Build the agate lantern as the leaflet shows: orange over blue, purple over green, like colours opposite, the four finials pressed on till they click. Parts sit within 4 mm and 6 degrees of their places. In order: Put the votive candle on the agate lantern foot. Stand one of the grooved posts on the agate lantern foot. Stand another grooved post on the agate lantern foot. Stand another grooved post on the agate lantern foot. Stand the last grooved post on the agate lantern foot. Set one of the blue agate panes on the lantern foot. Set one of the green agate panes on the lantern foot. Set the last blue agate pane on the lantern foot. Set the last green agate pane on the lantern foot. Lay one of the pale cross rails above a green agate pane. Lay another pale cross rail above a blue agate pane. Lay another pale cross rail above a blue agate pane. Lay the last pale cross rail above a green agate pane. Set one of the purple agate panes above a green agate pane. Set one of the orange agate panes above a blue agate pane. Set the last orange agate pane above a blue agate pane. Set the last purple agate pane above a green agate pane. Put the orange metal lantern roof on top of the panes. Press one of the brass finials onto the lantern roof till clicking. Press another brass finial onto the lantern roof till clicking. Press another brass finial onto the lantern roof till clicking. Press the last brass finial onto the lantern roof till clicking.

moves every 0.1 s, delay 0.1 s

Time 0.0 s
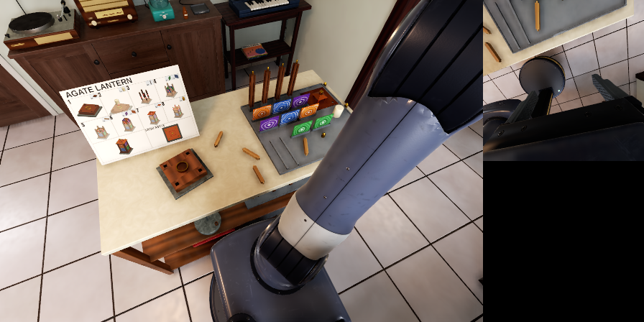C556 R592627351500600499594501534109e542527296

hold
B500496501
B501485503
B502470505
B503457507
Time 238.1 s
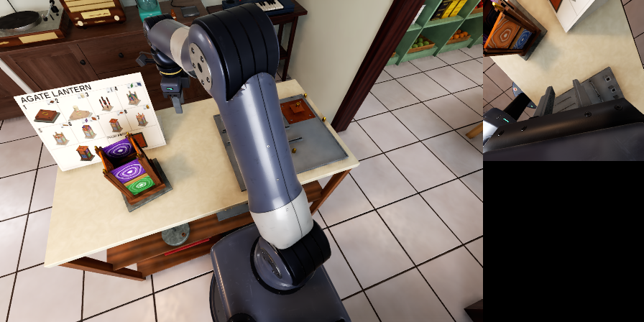C556 R449624386495600500499500600038e495538318

R549514524500515501500
R549516524501515501500
R549517525501515501500
R550517525501515501500
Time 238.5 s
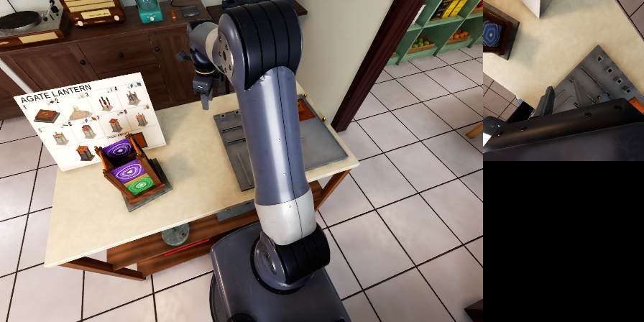C556 R470631397492600502521500598038e503539323

R549517524501515501500
R549517524501515501500
R548516524501514501500
R549516525501515501500
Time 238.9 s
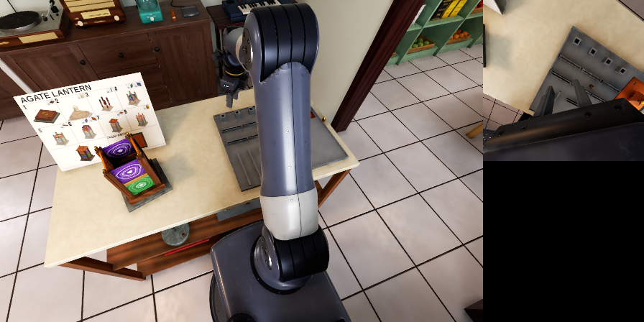C556 R491639408491599504542500591038e511542331

R548517524501515501500
R548517524501515501500
R548517524501515501500
R549517524501515501500
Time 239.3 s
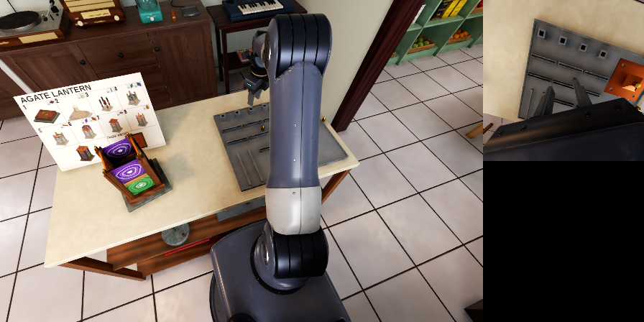C556 R511646419490599507561501579038e520548339

R549517524502515501500
R548517524502515500500
R548517524502515500500
R548518524502515501500
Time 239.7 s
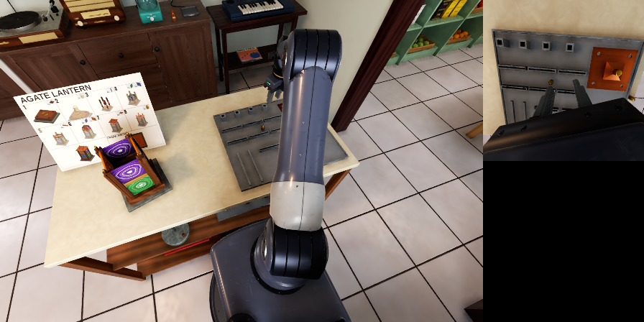C556 R532654430491599511578500563038e529557347

R548518524502515501500
R547518523501514500500
R543517521501513500500
R537516518502512500500
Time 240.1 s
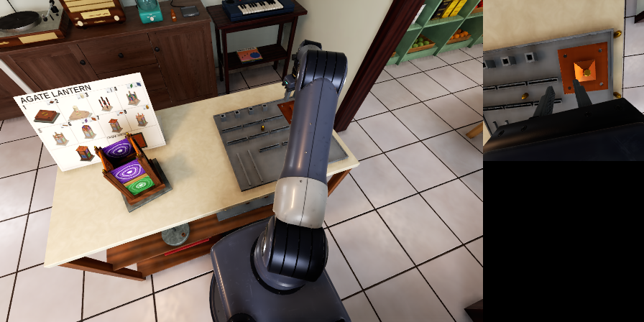C556 R552662441492599514589501545038e539571355

R529513514502509500500
R517509508501505500500
R509505504501503500500
hold
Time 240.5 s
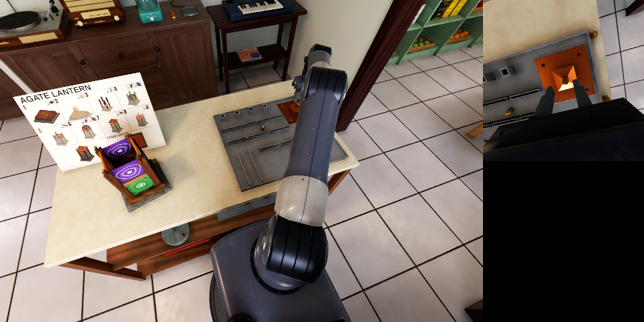C556 R563668446494598516594501534038e546584359

R500500499
hold
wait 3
R498498499
hold
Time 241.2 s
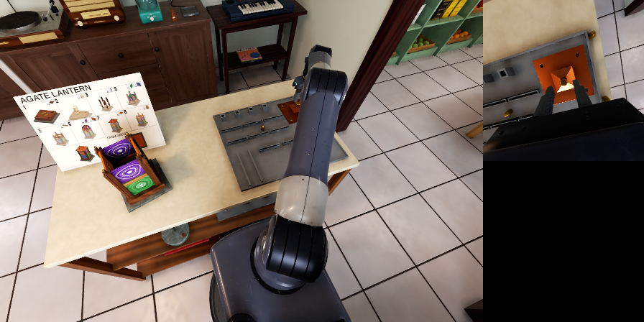C556 R563668447494598517594500533038e546585359

R499499499
hold
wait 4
R500505500
R500511502499500499500
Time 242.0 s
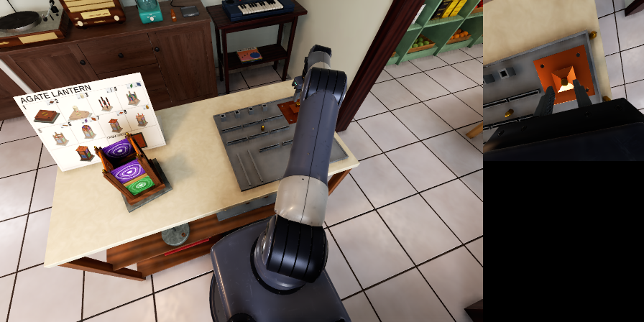C556 R563668447494598517594500533038e546585359

R500517502
R500518501
R500515499
R500510499
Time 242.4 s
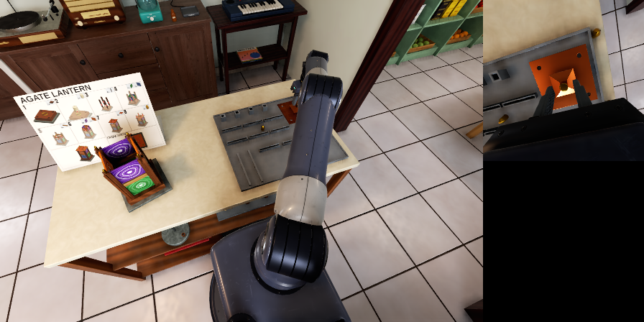C556 R563675448495599515594500533038e546591361

R500505499
R500503499
hold
hold
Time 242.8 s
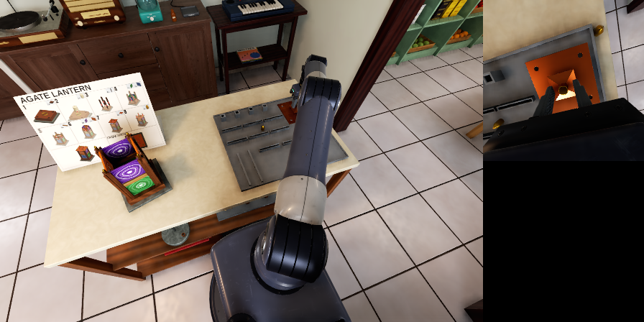C556 R563678448495599516594500533038e546592361

R500499499500500500462
hold
hold
hold
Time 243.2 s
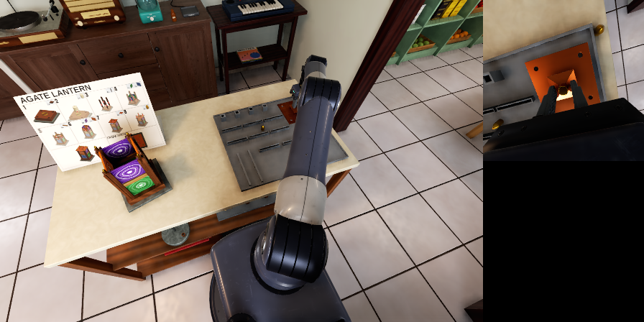C556 R563679448495599516594500533025e546593361

hold
hold
R500498499
R500494499
R500490499
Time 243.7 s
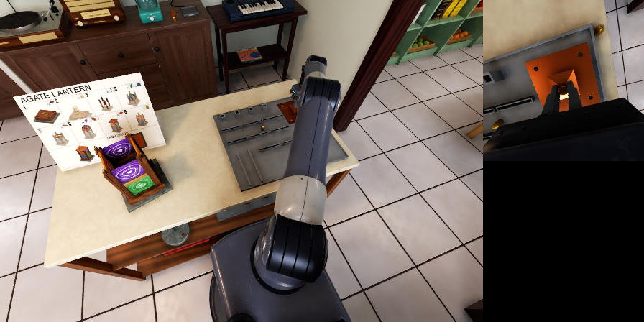C556 R563679448495599515594500533017e546593361

R500489499
R500490499
hold
hold
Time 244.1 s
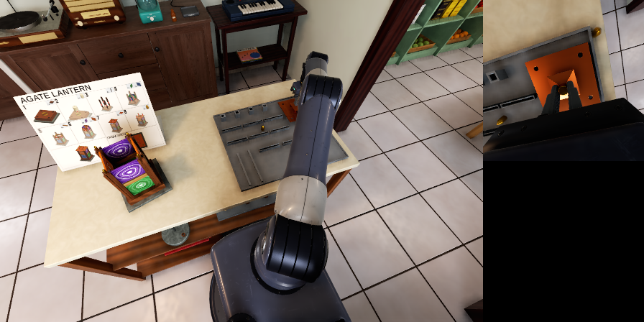C556 R563675448495599516594500533017e546590360

hold
R499498499
R499497499
R495491497
R490484493500499500500
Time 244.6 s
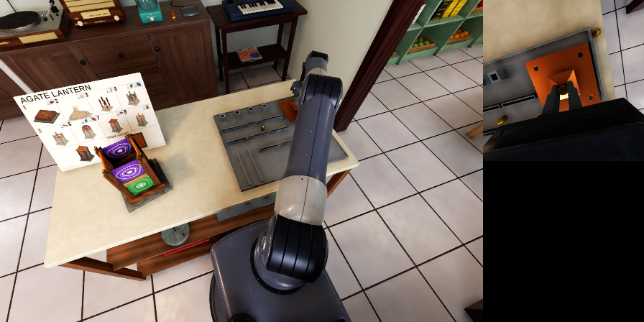C556 R563674447495599515594500533017e546590360

R477477486
R466474480500498500500
R458472476
R457475474500498501500
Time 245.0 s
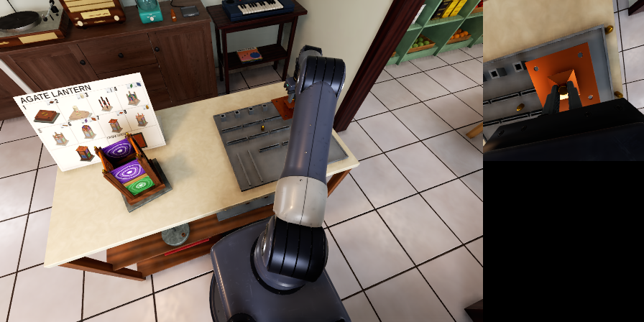C556 R552665441495599516593499536017e541576356

R455477474500498501500
R455478474500498500500
R455478474499498500500
R454479474499498500500
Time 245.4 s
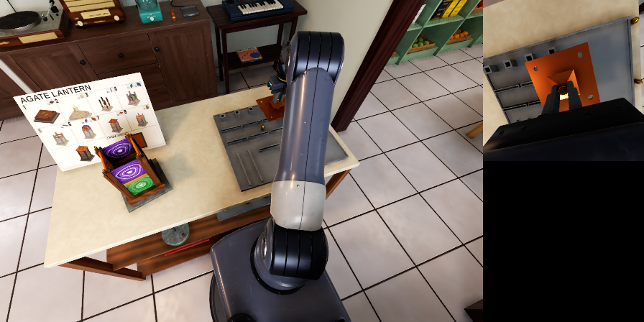C556 R532656430494599516592500538017e531559348

R455480474500498500500
R454480473500497501500
R455480473
R454481473500498500500
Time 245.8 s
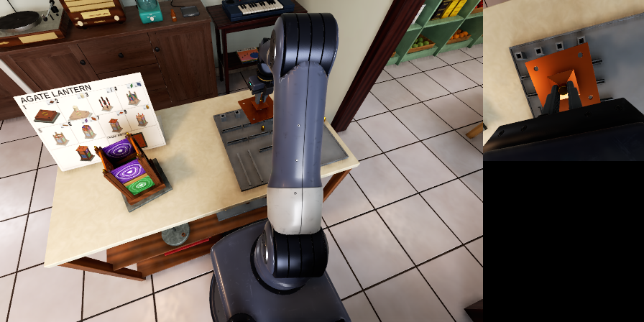C556 R513648419493599515591500541017e522548338

R454481474500498500500
R455482474500498501500
R455482473500498501500
R454481473500497500500
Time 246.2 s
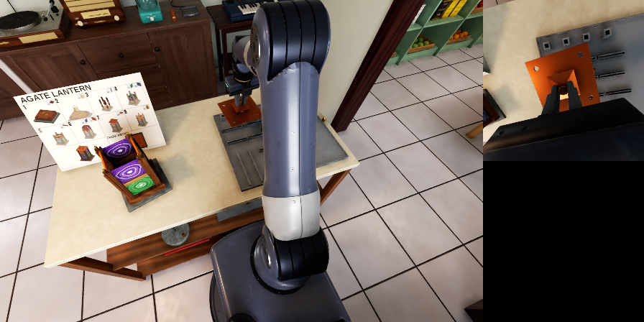C556 R493640408493598516590500544017e514540328

R454481474
R455482474500498500500
R455482473500498501500
R454482473500498501500
